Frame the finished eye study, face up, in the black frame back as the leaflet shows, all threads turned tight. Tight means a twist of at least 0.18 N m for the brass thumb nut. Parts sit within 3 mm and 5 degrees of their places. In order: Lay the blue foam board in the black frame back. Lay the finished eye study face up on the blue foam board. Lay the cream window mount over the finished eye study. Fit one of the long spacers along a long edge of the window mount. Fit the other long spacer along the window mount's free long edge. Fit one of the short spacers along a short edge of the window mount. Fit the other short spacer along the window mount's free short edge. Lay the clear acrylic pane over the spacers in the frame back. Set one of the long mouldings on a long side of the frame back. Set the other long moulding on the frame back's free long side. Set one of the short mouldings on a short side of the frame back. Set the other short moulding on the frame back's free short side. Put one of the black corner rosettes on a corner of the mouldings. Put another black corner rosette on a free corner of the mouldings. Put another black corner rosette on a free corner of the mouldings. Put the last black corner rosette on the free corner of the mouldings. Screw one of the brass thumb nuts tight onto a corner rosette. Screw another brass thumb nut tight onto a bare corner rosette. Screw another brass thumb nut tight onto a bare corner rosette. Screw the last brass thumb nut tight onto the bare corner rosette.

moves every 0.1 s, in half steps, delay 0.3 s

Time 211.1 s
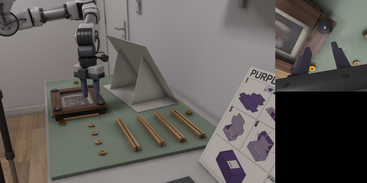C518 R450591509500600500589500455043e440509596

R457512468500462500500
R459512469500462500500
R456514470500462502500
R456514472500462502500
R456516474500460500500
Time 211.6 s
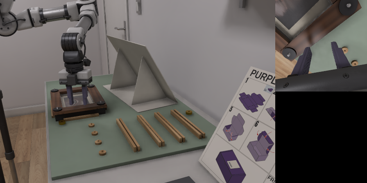C518 R439594501500600500599500488043e442510588

R458518475500462500500
R463516479500468500500
R472512485500476500500
R483506491500486500500
hold
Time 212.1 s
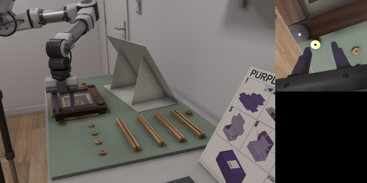C518 R428598494499600500598501521043e444512579

hold
hold
R500514500
R500528500
R500536500
R502536500
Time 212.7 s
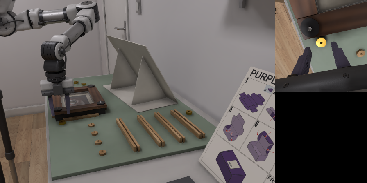C518 R425599492499600500595501530043e445513576

R500530500
R500522500
R500512500
hold
hold
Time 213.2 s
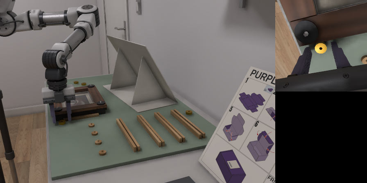C518 R425607492499600500596501530043e445518575

R500500500500500498460
R500500500500500498460
R500500500500500500460
hold
hold
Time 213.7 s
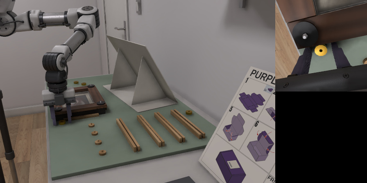C518 R425608492500600500596500530043e445518574

R500500500500500500469
hold
hold
hold
hold
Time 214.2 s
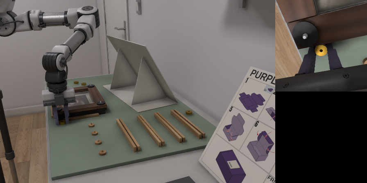C518 R425608492500600500596500530025e445518574

R500484500
R500468500
R498454502500496500500
R497450504500492500500
R494452509500484500500
R492460513500476500500
R489468516500468500500
R489476518500462500500
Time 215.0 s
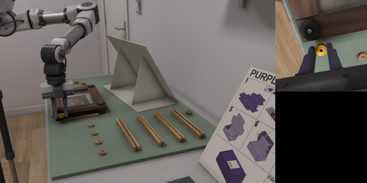C518 R425600493500600500595500532025e445514576

R489478518500460500500
R488478520500460500500
R486478520500462500500
R484480520500462500500
R484482522500462500500e495494519
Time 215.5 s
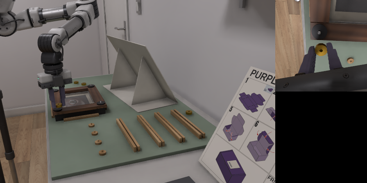C518 R422592497500600500582500558025e443509581

R484484522500462500500
R487486518500466500500
R487488514502472502500
R492494509502484502500
hold
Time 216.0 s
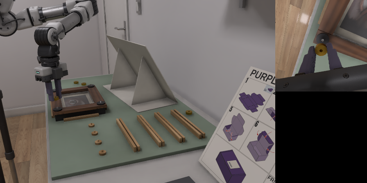C518 R418587502501600500558500582025e442506586

hold
hold
R502506498
R505514497
R507526495
R509532493
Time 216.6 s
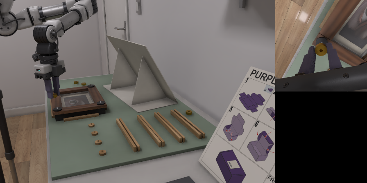C518 R417586504500600500546500589025e442505588

R509528495498500498500
R507520497
R502514498
R500512498
R500512500
